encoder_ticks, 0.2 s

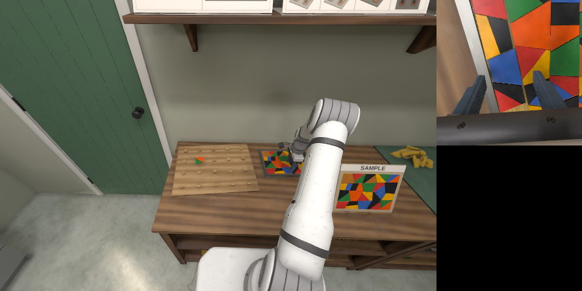R joints 23 53 87 0 39 -111, 621 -236 828, 1 0 -100, 100 -4 1, 62. Torso joints 533. Base. Camera 5 153 1568, 72 2 -70, 3 -100 0
2308,2654,3041,2049,2495,790,62,533,0,0,2048

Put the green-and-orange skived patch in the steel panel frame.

2238,2627,3089,2049,2472,963,62,533,0,0,2048
